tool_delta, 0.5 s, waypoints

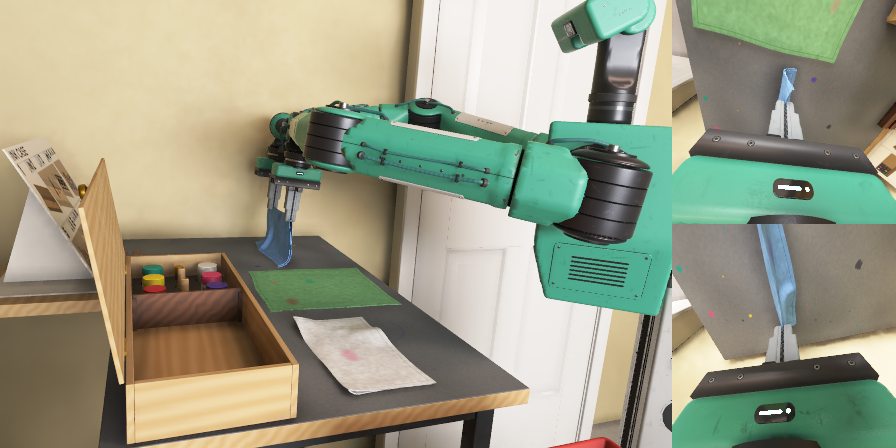R -156 236 1385, -10 99 -3, -93 -10 -36, 2. L -96 235 1229, -11 99 -3, -93 -11 -36, 2. Base. Camera 351, 1 20 98, 100 -6 0

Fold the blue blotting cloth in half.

R500472516493500500502 L500473516494500500502
